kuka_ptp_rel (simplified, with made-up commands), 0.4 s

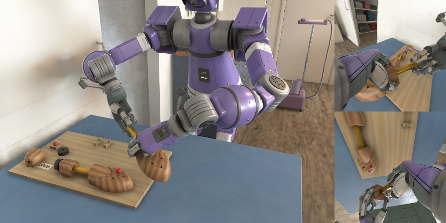R joints 86 39 -59 95 -92 74 -6, 559 -45 164, 42 84 -35, -40 -18 -90, 27, tips 15 26 124, 23 68 125, 6 68 125, -10 41 65. L joints 87 28 -57 66 98 -62 7, 594 28 139, -39 -54 -74, -85 51 8, 55, tips 14 -11 124, 24 -80 125, 5 -82 126, -10 -43 55. Torso joints 441. Base. Camera 1166 415 559, -80 -43 -41, -47 88 -1

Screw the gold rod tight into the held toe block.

R: PTP_REL {A1 -1.79, A2 5.30, A3 -7.90, A4 17.13, A5 -35.51, A6 -10.10, A7 -10.66}
R: GRIP(26.8)
L: GRIP(40.7)
